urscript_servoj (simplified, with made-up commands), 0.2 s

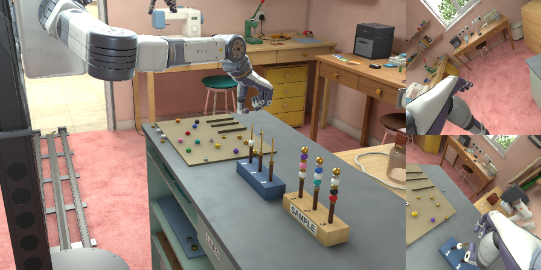R joints 54 82 -61 107 77 -48 10, 523 -407 187, 1 0 -100, 96 28 1, 12, tips 17 28 106, 17 66 107, 6 43 74, -10 40 66, -22 39 59. L joints 80 74 -51 117 69 -96 52, 499 375 385, 0 0 -100, -96 -29 0, 96, tips 15 12 123, 21 -106 124, 4 -106 125, -13 -107 122, -28 -104 102. Torso joints 760. Base. Camera -22 -1452 591, 33 87 -37, 93 -36 0
right: servoj([0.9438, 1.4378, -1.0669, 1.8675, 1.3484, -0.8339, 0.1763])
right: rq_move(222)
right: set_thumb([0.017, 0.028, 0.106])
right: set_index([0.017, 0.066, 0.107])
right: set_middle([0.006, 0.043, 0.074])
right: set_ring([-0.010, 0.040, 0.066])
right: set_little([-0.022, 0.039, 0.059])
left: servoj([1.3877, 1.2839, -0.8958, 2.0427, 1.2030, -1.6766, 0.9146])
left: rq_move(0)
left: set_thumb([0.015, 0.012, 0.123])
left: set_index([0.021, -0.106, 0.124])
left: set_middle([0.004, -0.106, 0.125])
left: set_ring([-0.013, -0.107, 0.122])
left: set_little([-0.028, -0.104, 0.102])
set_torso([0.760])
set_base([0.000, 0.000, 0.0000])

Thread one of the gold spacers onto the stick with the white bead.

right: servoj([0.9736, 1.3285, -1.1374, 1.9440, 1.1041, -0.8887, 0.4829])
right: rq_move(223)
right: set_thumb([0.017, 0.027, 0.107])
right: set_index([0.017, 0.066, 0.108])
right: set_middle([0.005, 0.044, 0.074])
right: set_ring([-0.010, 0.040, 0.067])
right: set_little([-0.021, 0.039, 0.059])
left: servoj([1.3881, 1.2820, -0.8962, 2.0398, 1.2024, -1.6769, 0.9132])
